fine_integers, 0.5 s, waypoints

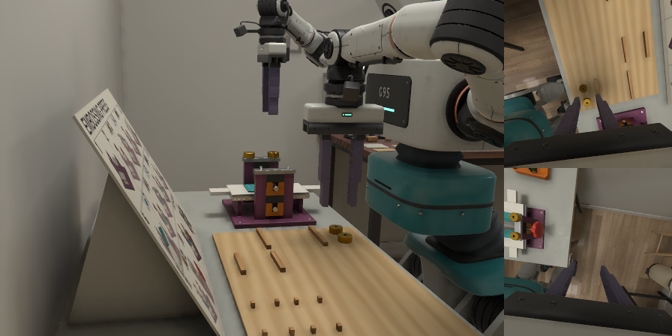R 313 -325 993, -1 0 -100, 1 -100 0, 60. L 291 150 881, 0 0 -100, 100 -9 0, 38. Base. Camera 602 976 1122, -18 -96 -21, -98 18 2
31287,-32485,99276,-31399,-152,84,6044,29090,14993,88112,23123,21233,-19,3832,0,0,0

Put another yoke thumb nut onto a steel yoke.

31286,-32491,99226,-31397,-138,48,6044,27885,16739,85612,20029,24141,-3,3832,6,-1,-1
